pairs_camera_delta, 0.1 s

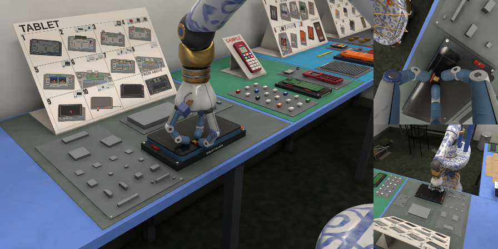R 19 41 785, 0 91 42, -69 -30 66, 26, tips 0 -21 133, 18 10 133, -18 10 132. Base. Camera 419, -1 -89 -45

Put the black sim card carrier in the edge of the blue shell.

position x=+0 y=-3 z=-1 grip=+1 thumb thumb_x=+0 thumb_y=+0 thumb_z=+0 index index_x=+0 index_y=+0 index_z=+0 middle middle_x=+1 middle_y=-1 middle_z=+0 | base forward=+0 left=+0 turn_left=+0.0
